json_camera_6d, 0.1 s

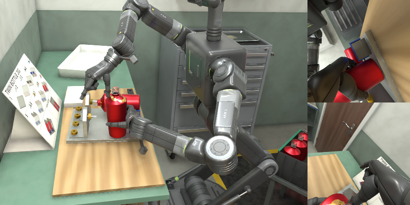R -224 -26 1184, -20 92 33, -73 8 -68, 71, tips 14 -12 123, 16 105 124, 6 44 74, -10 41 66, -22 39 59. L -158 71 1291, -86 1 51, -48 35 -80, 67, tips 15 -1 124, 20 -83 126, 4 -83 126, -13 -83 122, -27 -89 109. Base. Camera 762, 5 -89 -46
{"right": {"position": [-0.224, -0.026, 1.184], "rotation": [0.652, 0.372, -0.661, -0.732, 0.081, -0.676], "gripper": 0.071, "thumb": [0.014, -0.012, 0.123], "index": [0.016, 0.105, 0.124], "middle": [0.006, 0.044, 0.074], "ring": [-0.010, 0.041, 0.066], "little": [-0.022, 0.039, 0.059]}, "left": {"position": [-0.158, 0.071, 1.291], "rotation": [0.184, 0.938, 0.295, -0.481, 0.347, -0.805], "gripper": 0.067, "thumb": [0.015, -0.001, 0.124], "index": [0.020, -0.083, 0.126], "middle": [0.004, -0.083, 0.126], "ring": [-0.013, -0.083, 0.122], "little": [-0.027, -0.089, 0.109]}, "base": [0.000, 0.000, 0.000]}

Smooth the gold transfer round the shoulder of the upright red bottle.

{"right": {"position": [-0.224, -0.026, 1.185], "rotation": [0.652, 0.371, -0.662, -0.732, 0.081, -0.676], "gripper": 0.072, "thumb": [0.016, -0.013, 0.123], "index": [0.016, 0.105, 0.124], "middle": [0.006, 0.044, 0.074], "ring": [-0.010, 0.041, 0.066], "little": [-0.021, 0.039, 0.059]}, "left": {"position": [-0.160, 0.074, 1.292], "rotation": [0.197, 0.936, 0.293, -0.481, 0.352, -0.803], "gripper": 0.053, "thumb": [0.014, -0.063, 0.107], "index": [0.020, -0.049, 0.118], "middle": [0.005, -0.061, 0.120], "ring": [-0.012, -0.073, 0.120], "little": [-0.024, -0.079, 0.111]}, "base": [0.000, 0.000, 0.000]}
